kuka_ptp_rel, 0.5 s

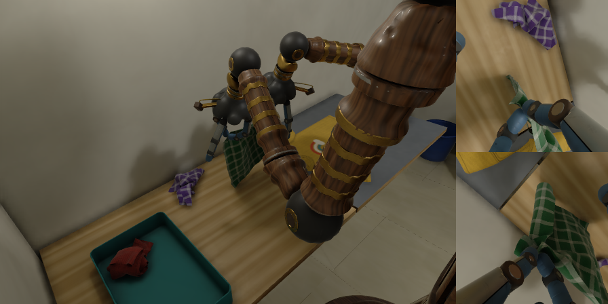R joints 43 43 -92 113 24 -94 -28, 648 -59 269, 41 1 -91, 1 100 1, 0, tips 0 -2 180, 115 0 177, 5 14 180, -123 0 175. L joints 29 10 -48 117 0 -101 -135, 648 129 270, 40 0 -91, 82 44 36, 0, tips 0 -4 174, 116 0 177, 0 -21 174, -129 0 171. Torso joints 597. Base. Camera -43 625 778, 67 -48 -57, -63 -78 -8

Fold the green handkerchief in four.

R: PTP_REL {A1 1.85, A2 0.43, A3 -1.67, A4 1.43, A5 0.12, A6 0.87, A7 -1.96}
L: PTP_REL {A1 -4.42, A2 -2.70, A3 5.17, A4 2.20, A5 -1.24, A6 -0.27, A7 1.31}
L: GRIP(0.3)
